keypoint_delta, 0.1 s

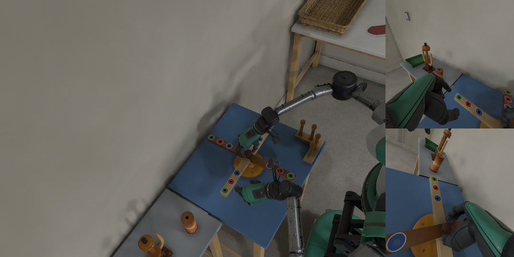R 66 1283 790, 1 100 0, -96 1 -28, 31, tips 15 23 124, 24 70 126, 7 69 126, -10 40 66, -22 40 59. L 32 1168 571, -21 77 61, 94 0 33, 28, tips 16 -17 125, 16 -77 126, 7 -43 74, -10 -40 66, -21 -39 59. Base. Camera 1401, -12 80 59, 99 15 0

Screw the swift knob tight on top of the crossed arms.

R500499501489501516509500479t500500500i500499500m500500500r500500500l501499501 L499500500505500502497500499t500500500i500500500m499500500r500500499l500500500 B500500500
